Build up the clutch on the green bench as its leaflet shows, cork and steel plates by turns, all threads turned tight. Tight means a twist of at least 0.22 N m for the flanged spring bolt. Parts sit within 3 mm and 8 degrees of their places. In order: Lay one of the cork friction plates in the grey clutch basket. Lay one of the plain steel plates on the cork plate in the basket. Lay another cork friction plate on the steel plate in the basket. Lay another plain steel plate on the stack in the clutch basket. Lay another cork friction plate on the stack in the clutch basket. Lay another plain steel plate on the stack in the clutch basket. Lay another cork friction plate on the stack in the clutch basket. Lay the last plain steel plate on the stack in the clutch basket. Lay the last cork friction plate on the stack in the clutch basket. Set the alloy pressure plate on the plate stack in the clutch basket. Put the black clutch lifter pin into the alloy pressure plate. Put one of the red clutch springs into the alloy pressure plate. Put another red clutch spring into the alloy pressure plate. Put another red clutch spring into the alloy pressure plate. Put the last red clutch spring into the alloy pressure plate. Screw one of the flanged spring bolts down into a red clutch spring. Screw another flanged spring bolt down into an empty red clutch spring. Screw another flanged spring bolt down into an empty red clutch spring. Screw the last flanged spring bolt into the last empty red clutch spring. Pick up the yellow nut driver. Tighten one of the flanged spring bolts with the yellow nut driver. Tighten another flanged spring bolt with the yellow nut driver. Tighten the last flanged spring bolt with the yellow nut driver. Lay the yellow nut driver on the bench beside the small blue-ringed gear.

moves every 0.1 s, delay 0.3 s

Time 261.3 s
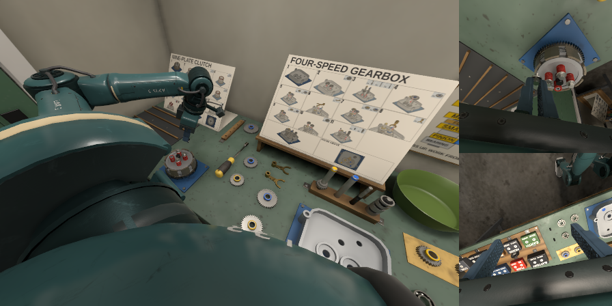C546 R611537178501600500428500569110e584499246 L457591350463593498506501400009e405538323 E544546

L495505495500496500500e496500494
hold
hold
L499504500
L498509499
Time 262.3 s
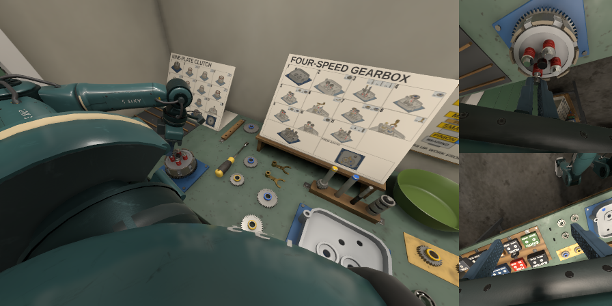C546 R611537178501600500428500569110e584499246 L448597340464593489530500405009e400538316 E544546

hold
L500501500500500500510
L500501500500500500508
hold
hold
L501501500501500494500
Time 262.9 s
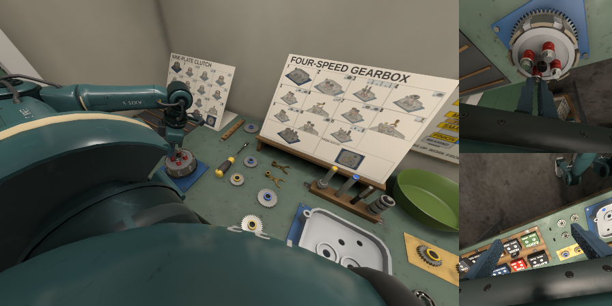C546 R611537178501600500428500569110e584499246 L448598341464593489530501405015e400538316 E544546

L502500500504500485500
Re501500500 L502500501507500477500e476506456
Re498496500 L502499501508500475500
L502500501508488480500
L501501501505467491500e493505480
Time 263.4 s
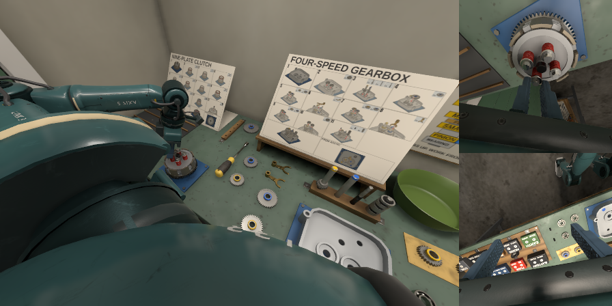C546 R611537178501600500428500569110e584499246 L448598341477597493530500405017e394538306 E544546

L501501500501452498500
L500500500500447500500e500504499
L499499500500446500500
L500500500500446500500
L500501500500446500500e501502501
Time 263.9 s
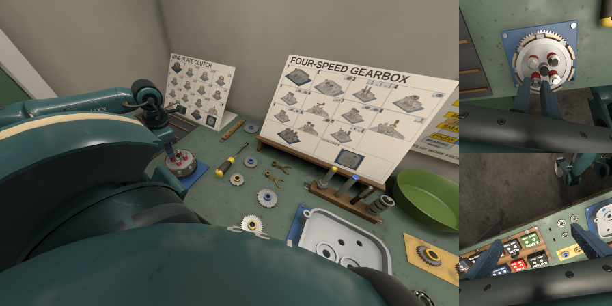C546 R611537178501600500428500569110e583498246 L449599341500600500572500430017e389541295 E544546

L500500500500446500500
L500499500500446500500e500503500
L500500500500446500500
L500500500500446501500e500504500
L500500500500445501500
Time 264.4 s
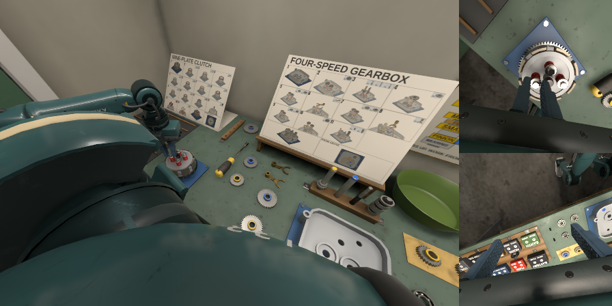C546 R611537178501600500428500569110e583498246 L449599341500600500598500521017e389542295 E544546

L500500500500445500500
L500501500500446500500e500503500
L500500500500446500500
L500500500500446500500e500503500
L500499500500458500500
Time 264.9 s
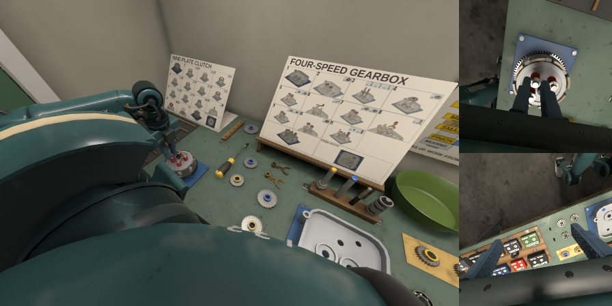C546 R611538178501600500428500569110e583499246 L449599341500600500537500593017e389544295 E544546

L500500500500478500500
hold
hold
hold
hold
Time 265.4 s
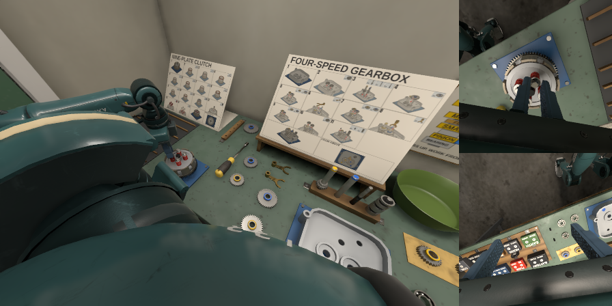C546 R611537178501600500428500569110e583498246 L449598341500600500470500595017e389544295 E544546

hold
L500500499
hold
hold
hold
L501501501
L502501501500500500483
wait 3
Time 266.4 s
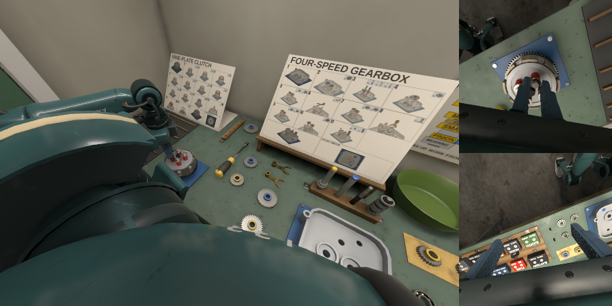C546 R611537178501600500428500569110e583498246 L449599341500600500470500595017e390543296 E544546

L500500500500504500500
L500500500500523500500e500501500
L500500500500544500500
L500500500500554500500e500500500
L500500500500556500500
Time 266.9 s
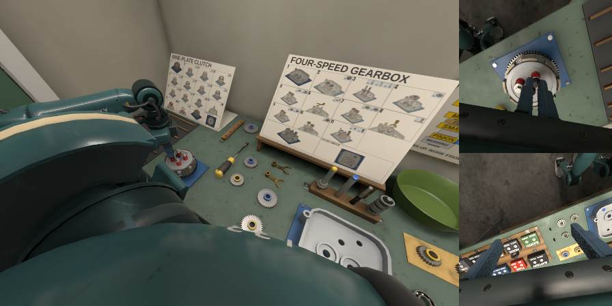C546 R611537178501600500428500569110e583498246 L449599341500600500475500597009e390543296 E544546

L500500501500557500500e500500500
L500500501500557500500
L500500501500557500500
L500500501500557500500e500498501
L501500502500557499500
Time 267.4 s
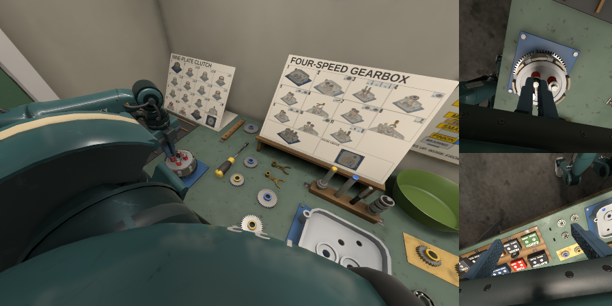C546 R611538178501600500428500569110e584498246 L449600341500600499574501567009e390544296 E544546

L501500502500556499500e500501500
L501500502501556499500
L501500502501557499500e500499499
L502500502500557499500
L502500502500557499500e500498501
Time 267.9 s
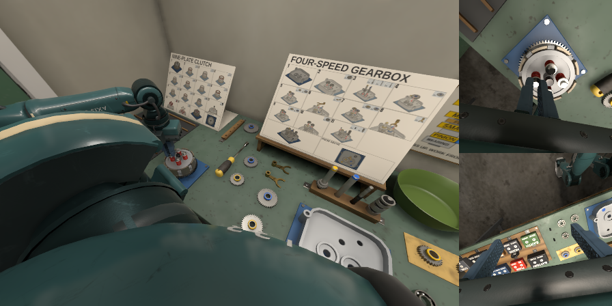C546 R611537178501600500428500569110e583498246 L449599341499600499598500482009e390541296 E544546

L502500502500557499500
L503500501500557499500e500502500
L503500501500557499500
L503500501500557499500
L503500500500557499500e500499500
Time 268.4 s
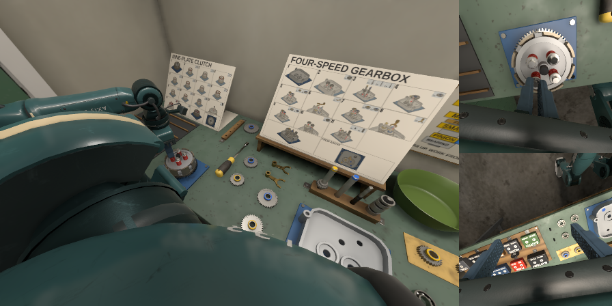C546 R611537178501600500428500569110e583498246 L449599341499600499535500406009e390540296 E544546

L503500500500557499500
L503500500499557499500e500499501
L503500500499557499500
L503500499499557499500e500499500
L502500499499557499500
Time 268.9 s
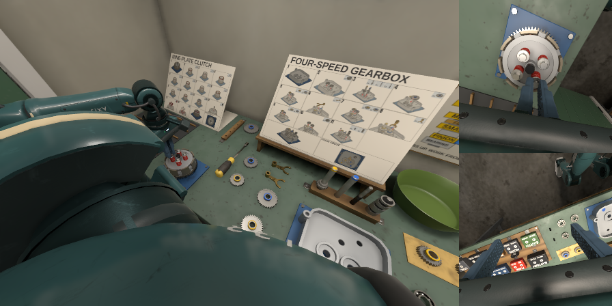C546 R611537178501600500428500569110e584498246 L449599341499600500431500428009e390539296 E544546

L502500499499557499500e500499500
L502500499499557500500
L502500499499557500500e500500501
L501500499499554500500
L501500499500534499500
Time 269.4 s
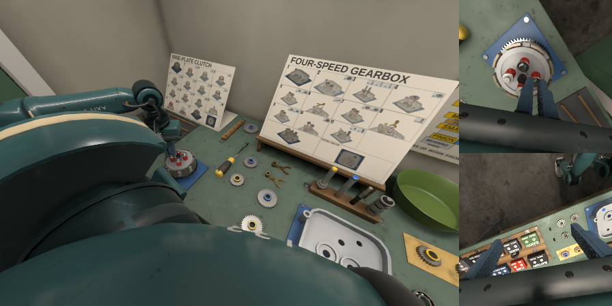C546 R611537178501600500428500569110e583498246 L449599341500600500401500512009e390538296 E544546

L501500499500513500500
hold
hold
L501500499500500500510
L501500499500500500507
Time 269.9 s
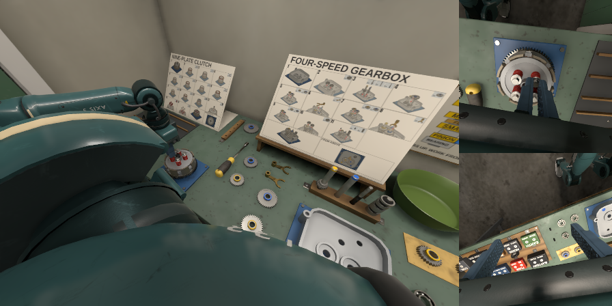C546 R611537178501600500428500569110e583498246 L449599341500600500426499567009e390538296 E544546

hold
hold
L499500500500496500500
L499500500500477500500e500503500
L500500500500456499500
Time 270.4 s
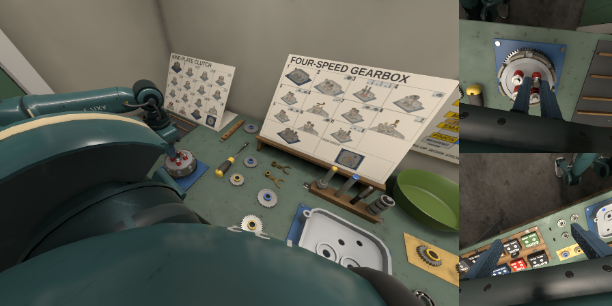C546 R611537178501600500428500569110e583498246 L449599341500600500426499567016e390538296 E544546

Re501500500 L500500500500446499500e500504500
L500500500500444500500
L500500501500443500500e501502501
L500501500500443500500
L500500500500443500500e500502500
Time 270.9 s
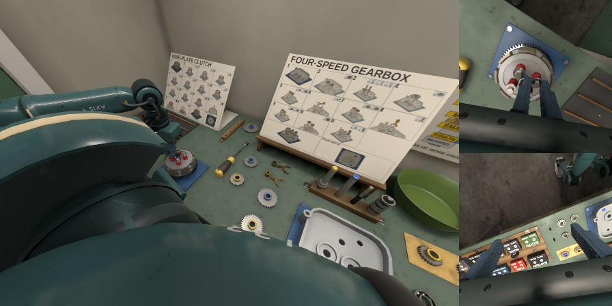C546 R611537178501600500428500569110e584498246 L449599341500600500401500512016e389539296 E544546

L500500500500443500500
L500500500500443500500e500504499
L500500500500443500500
L500500500500443500500e500502500
L500500500500443500500
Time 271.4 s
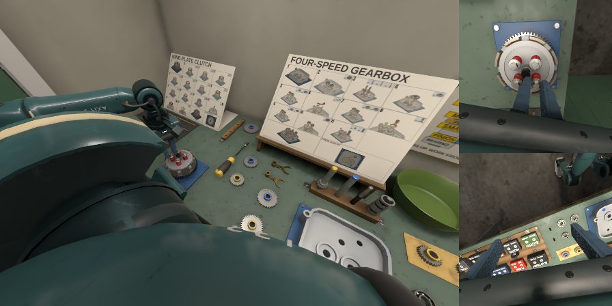C546 R611537178501600500428500569110e584498246 L449599341500600500439500421016e389540296 E544546

L500500500500444500500e501503500
L500499500501444500500
L500500500501443500500e501502500
L500500500500443500500e500505499
L500500500500443500500
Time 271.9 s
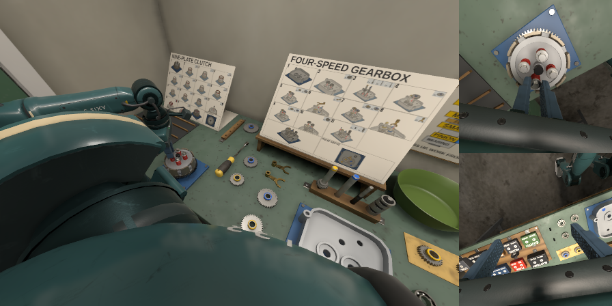C546 R611537178501600500428500569110e584498246 L449599341500600500536500407016e389540296 E544546

L500500500500443500500e501502501
L500501500500443500500
L500500500500443500500e501502501
L500500500500443500500
L500500500500443500500e500502500
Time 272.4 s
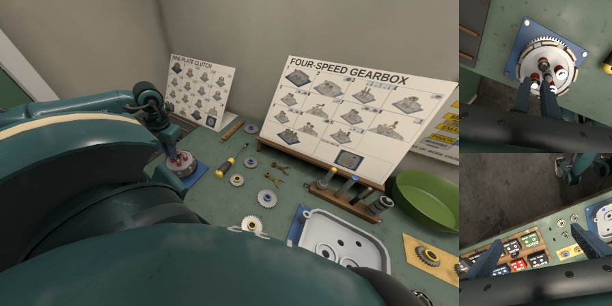C546 R611537178501600500428500569110e584499246 L449599341500600500599500483016e389542296 E544546

L500500500500443500500
L500500500500443500500e500503500
L500500500500444500500
L500500500500444500500e500506499
L500500500500443500500
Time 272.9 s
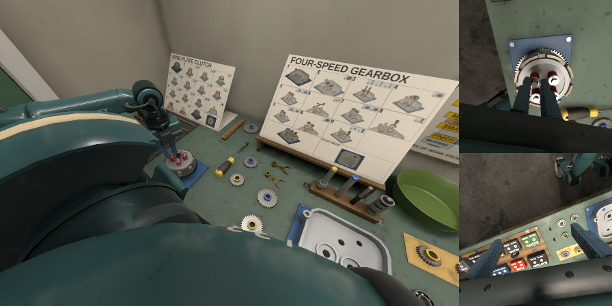C546 R611537178501600500428500569110e584498246 L449599341500600500557500582016e389542296 E544546

L500500500500447500500
L500500500500466500500
L500500500500487500500
L500500500
L500500500500500500484
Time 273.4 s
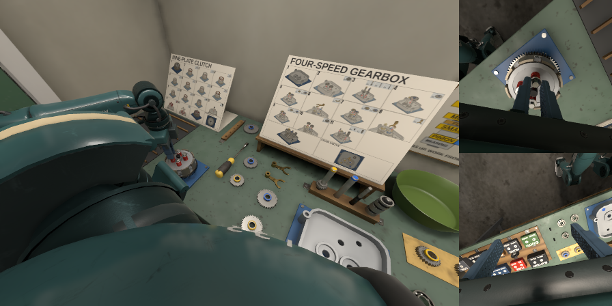C546 R611538178501600500428500569110e584499246 L449600341500600500471500596016e390544296 E544546

Le500503500
hold
hold
L500500500500504500500
L500500500500523500500
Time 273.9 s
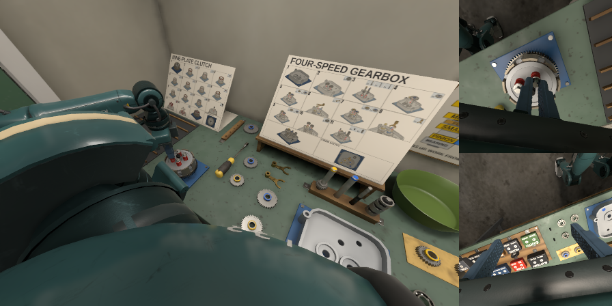C546 R611537178501600500428500569110e584498246 L449599341500600500469500595010e390544296 E544546

L500500500500544500500e500498500
L500500500500555500500
L500500500500557500500e501499501
L500500501500557500500
L500500501500557500500e500501500
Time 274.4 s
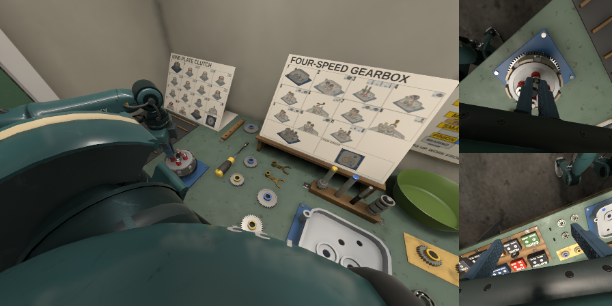C546 R611537178501600500428500569110e584498246 L449599341500600500511500599010e389543296 E544546

L500500501500557500500
L500500502500557500500e500498501
L501500502500557500500
L501500502500557500500e500500501
L501500502501557499500
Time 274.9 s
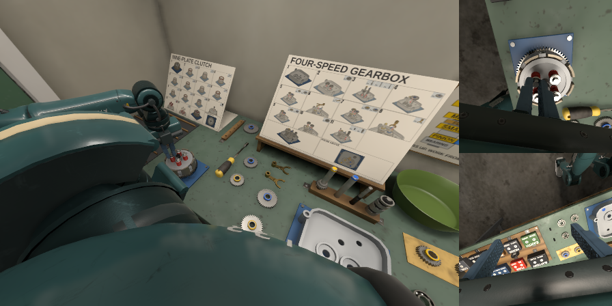C546 R611537178501600500428500569110e584498246 L449599341500600499595500532010e390542296 E544546

L501500502501557499500e500500499
L502500502500557499500
L502500502500557499500e500498501
L502500502500557499500
L503500501500557499500e500501500
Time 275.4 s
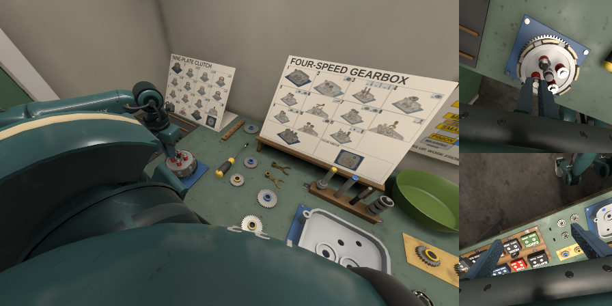C546 R611537178501600500428500569110e584499246 L449599341499600500583500444010e390541296 E544546

L503500501500558499500
L503500501500558499500
L503500500500557499500e500500500
L503500500500557499500
L503500500499557499500e500500501
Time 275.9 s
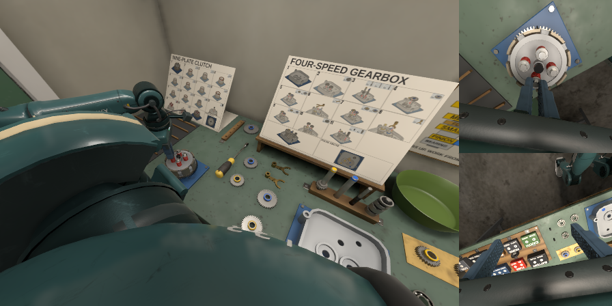C546 R611538178501600500428500569110e584499246 L449600341499600500494500400010e390541296 E544546

L503500500499558499500
L503500499499558499500e500498501
L502500499499557499500
L502500499499557499500e501501500
L502500499500557500500
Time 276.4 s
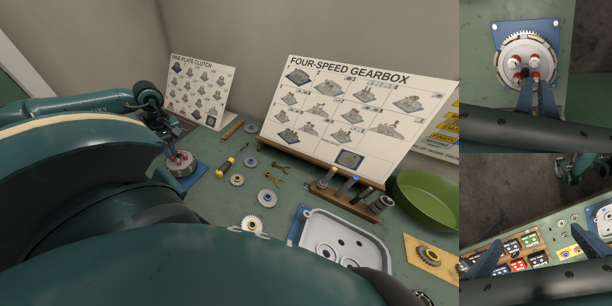C546 R611537178501600500428500569110e584499246 L449599341499600500411500454010e390539296 E544546

L502500499500557500500e500500500
L501500499499554500500
L501500499499535500500
hold
hold
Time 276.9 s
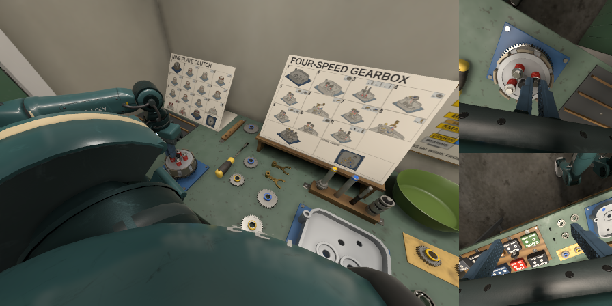C546 R611537178501600500428500569110e584499246 L449600341500600500420500559010e390539296 E544546

hold
L501500499500500500510
L501500499500500500506
L500500500
hold
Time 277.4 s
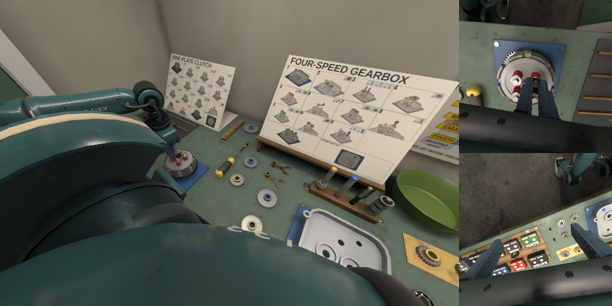C546 R611537178501600500428500569110e584499246 L449600341500600500427500569011e390538296 E544546

L500500500500488500500
L500500500500466500500e500502500
L500500500500449500500
L500500500500444500500e500504499
L500500500500443500500
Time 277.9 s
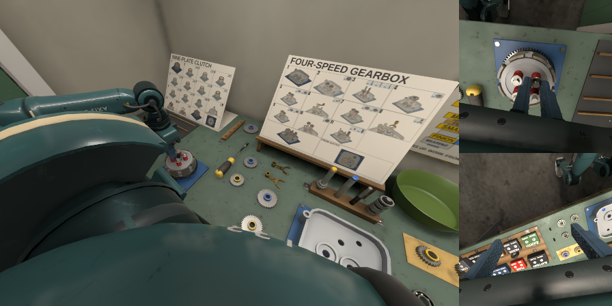C546 R611537178501600500428500569110e584499246 L449600341500600500414500551016e390538296 E544546

L500500500500443500500e500504499
L500500500500443500500
L500500500501443500500e500502499
L499500500501443500500
L500500500500443500500e500502500
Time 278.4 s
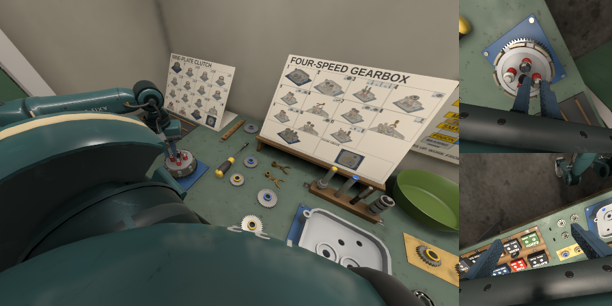C546 R611537178501600500428500569110e584498246 L449600341500600500407500463016e390540296 E544546

L500500500500443500500
L500500500500444500500e500505499
L500500500500444500500
L500500500500443500500
L500500500500443500500e500501500
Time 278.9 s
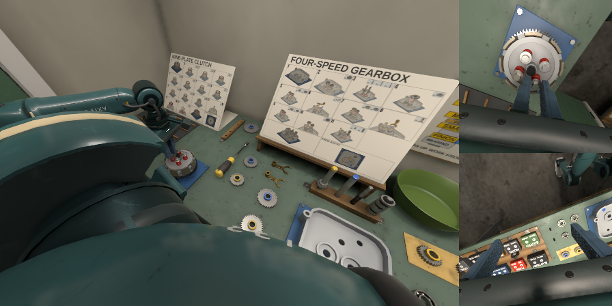C546 R611536178501600500428500569110e584498246 L449599341500600500484500401016e389540296 E544546

L500500500501443500500
L500500500500443500500e500505499
L500500500500443500500
L500500501500443500500e500502500
L500500500500443501500
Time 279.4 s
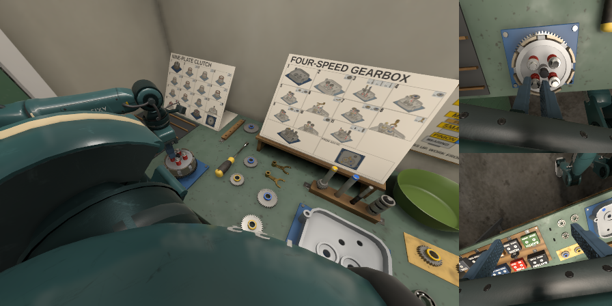C546 R611536178501600500428500569110e583498246 L449599341500600500576500435016e389541296 E544546

L500500500500443500500e500505499
L500500499500444500500
L500500500500444500500
L500500500500443500500e501502501
L500500500500443500500
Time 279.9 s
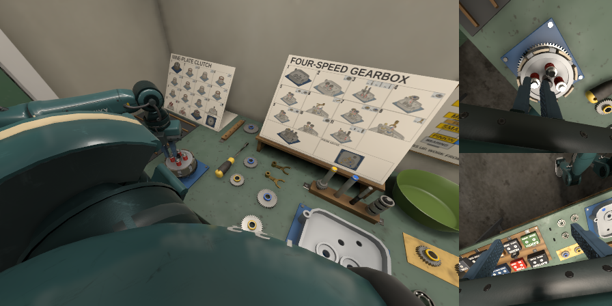C546 R611538178501600500428500569110e584499246 L449600341500600500595500532016e389543295 E544546

L500500500500443500500e500503500
L500500500500443500500
L500500500500443500500e501504500
L500500500500456500500
L500500500500477500500
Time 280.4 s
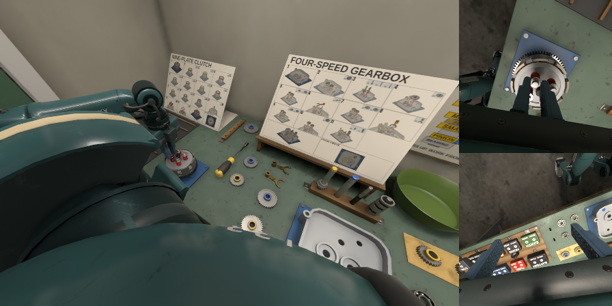C546 R611537178501600500428500569110e584498246 L449599341500600500521500598016e389543296 E544546

hold
hold
L500500500500501500484
hold
hold
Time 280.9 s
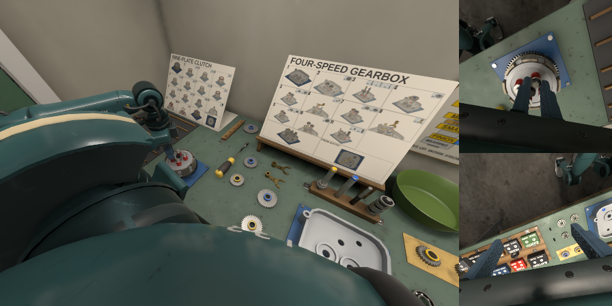C546 R611537178501600500428500569110e584499246 L449600341500600500471500596016e390544295 E544546

hold
L500500500500512500500
L500500500500534500500e500500500
L500500500500550500500
L500500500500556500500e500500500
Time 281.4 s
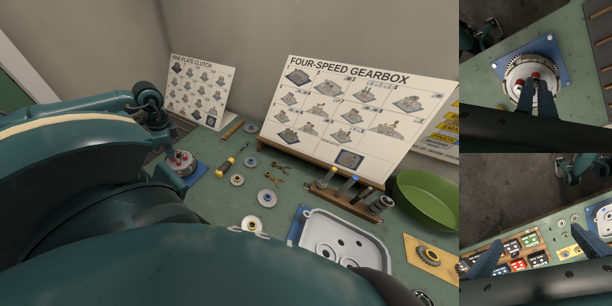C546 R611537178501600500428500569110e584499246 L449600341500600500473500596009e390544295 E544546

L500500501500557500500
L500500501500557500500e500497501
L500500501500557500500
L501500501500557500500e500499501
L501500501500556500500
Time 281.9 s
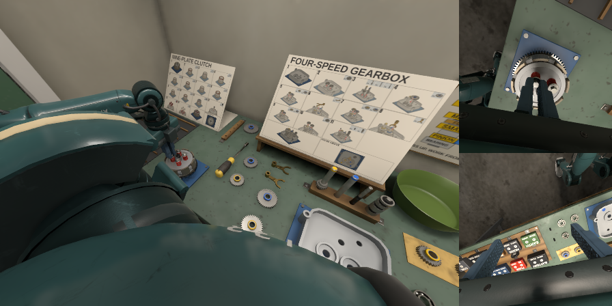C546 R611537178501600500428500569110e584498246 L449599341500600500560500580009e390543296 E544546

L501500501501556500500e500499500
L501500502500557499500
L501500502500557499500e500499500
L502500502500557499500
L502500501501557499500e500500499
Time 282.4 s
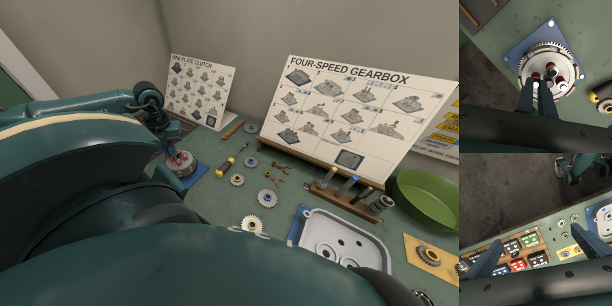C546 R611537178501600500428500569110e584498246 L449599341499600500600501491009e390541296 E544546

L502500501500557499500
L502500501500557499500e500499500
L502500501500557499500
L503500501500557499500e500502500
L503500501500557499500
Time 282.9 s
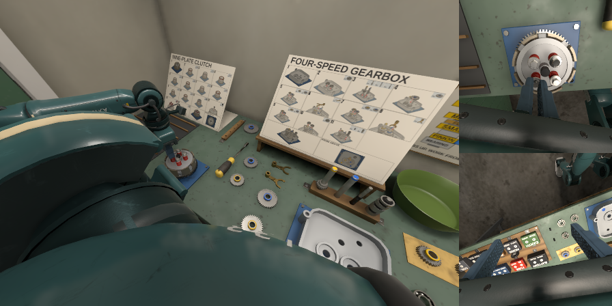C546 R611537178501600500428500569110e584498246 L449600341499600500534500406009e390540296 E544546

L503500500500557499500
L503500500499557499500e500499501
L503500500499557499500
L502500500499557499500e500499501
L502500499500558499500
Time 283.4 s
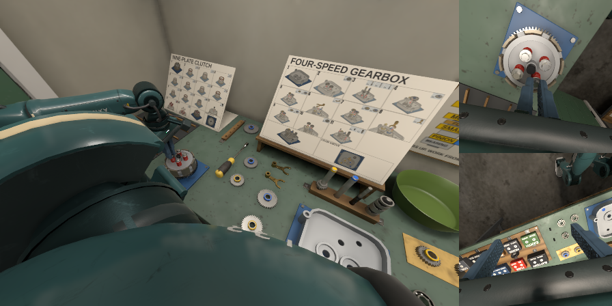C546 R611537178501600500428500569110e584499246 L449600341499600500446500416009e390540296 E544546

L502500499500557499500e501500499
L502500499500557500500
L502500499499557500500e500501501
L502500499499557500500
L501500499499545500500
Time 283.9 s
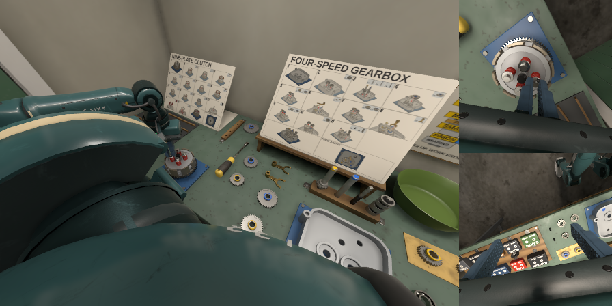C546 R611537178501600500428500569110e584498246 L449600341500600501401500513009e390539296 E544546

L501500499500523500500
hold
hold
L501500499499500500510
L501500499499500500507
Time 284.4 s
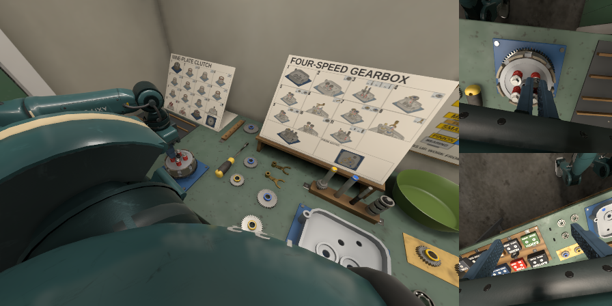C546 R611537178501600500428500569110e584499246 L449600341499600500427499568009e390538296 E544546

hold
hold
L500500501501496500500
L500500501501477500500e500503499
L500500500500457500500
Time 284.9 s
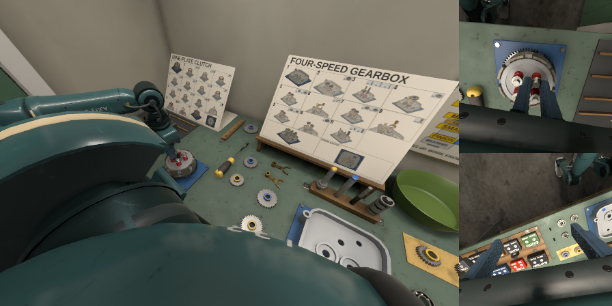C546 R611537178501600500428500569110e584499246 L449600341499600500427500568016e390538296 E544546

L500500500500447499500e500502499
L500500500500445500500
L500500500500444500500e500503499
L500500500500444500500
L500500500500444500500e500504499
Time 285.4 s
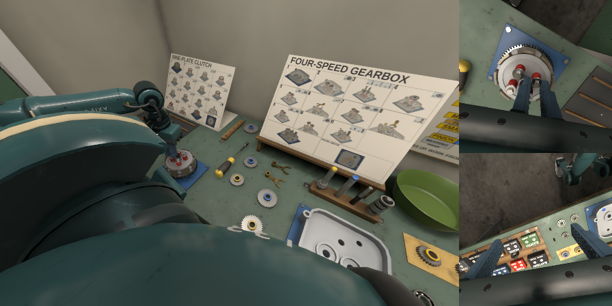C546 R611537178501600500428500569110e584498246 L449599341500600500400500504016e390538296 E544546

L500500500500445500500
L500500500501445500500e500502499
L499500500500444500500
L500500500500444500500e500502500
L500500500500444500500
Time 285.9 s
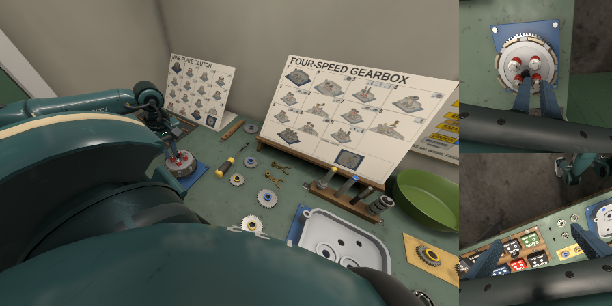C546 R611537178501600500428500569110e584498246 L449600341500600500443500418016e390540296 E544546

L500500500500445500500e501505500
L500500500500445500500
L500500500500444500500
L500500500500444500500e500503499
L500500500500445500500
